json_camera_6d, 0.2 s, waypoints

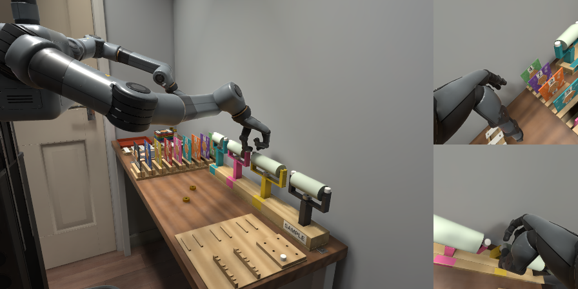R 132 24 964, -2 95 30, 98 -5 22, 6, tips 17 30 108, 25 62 109, 6 44 75, -13 40 66. L -155 -139 1373, -2 96 29, -95 7 -30, 96, tips 17 13 122, 29 -106 123, 6 -107 125, -18 -107 121. Base. Camera 476, 2 -96 -29
{"right": {"position": [0.132, 0.024, 0.964], "rotation": [-0.221, -0.294, 0.930, 0.975, -0.047, 0.216], "gripper": 0.006, "thumb": [0.017, 0.030, 0.108], "index": [0.025, 0.062, 0.109], "middle": [0.006, 0.044, 0.075], "ring": [-0.013, 0.040, 0.066]}, "left": {"position": [-0.155, -0.139, 1.373], "rotation": [0.305, 0.278, -0.911, -0.952, 0.072, -0.297], "gripper": 0.096, "thumb": [0.017, 0.013, 0.122], "index": [0.029, -0.106, 0.123], "middle": [0.006, -0.107, 0.125], "ring": [-0.018, -0.107, 0.121]}, "base": [0.000, 0.000, 0.000]}

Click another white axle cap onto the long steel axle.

{"right": {"position": [0.132, 0.024, 0.964], "rotation": [-0.221, -0.294, 0.930, 0.975, -0.047, 0.216], "gripper": 0.001, "thumb": [0.017, 0.034, 0.108], "index": [0.025, 0.056, 0.109], "middle": [0.006, 0.044, 0.074], "ring": [-0.013, 0.040, 0.066]}, "left": {"position": [-0.155, -0.139, 1.373], "rotation": [0.305, 0.278, -0.911, -0.952, 0.072, -0.297], "gripper": 0.096, "thumb": [0.017, 0.013, 0.122], "index": [0.029, -0.106, 0.123], "middle": [0.006, -0.107, 0.125], "ring": [-0.018, -0.107, 0.121]}, "base": [0.000, 0.000, 0.000]}
